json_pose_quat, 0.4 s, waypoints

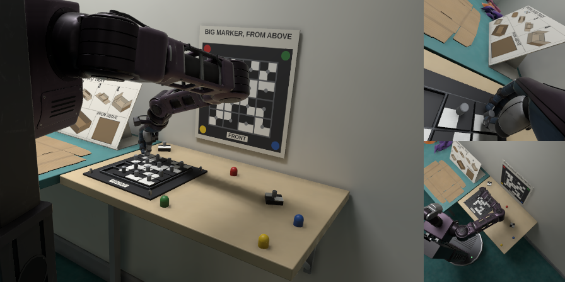R 530 -31 36, 4 1 -100, 71 70 3, 7, tips 13 29 104, 20 49 105, 5 49 105, -8 35 49, -18 34 45. Base. Camera -483 -465 404, 94 21 -28, 23 -97 6
{"arm": {"position": [0.530, -0.031, 0.036], "rotation": [0.016, 0.385, 0.923, 0.011], "gripper": 0.007, "thumb": [0.013, 0.029, 0.104], "index": [0.020, 0.049, 0.105], "middle": [0.005, 0.049, 0.105], "ring": [-0.008, 0.035, 0.049], "little": [-0.018, 0.034, 0.045]}, "base": [0.000, 0.000, 0.000]}

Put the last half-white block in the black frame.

{"arm": {"position": [0.566, -0.032, 0.064], "rotation": [0.012, 0.451, 0.893, 0.007], "gripper": 0.023, "thumb": [0.013, 0.022, 0.104], "index": [0.020, 0.058, 0.105], "middle": [0.005, 0.057, 0.105], "ring": [-0.008, 0.035, 0.051], "little": [-0.018, 0.033, 0.047]}}
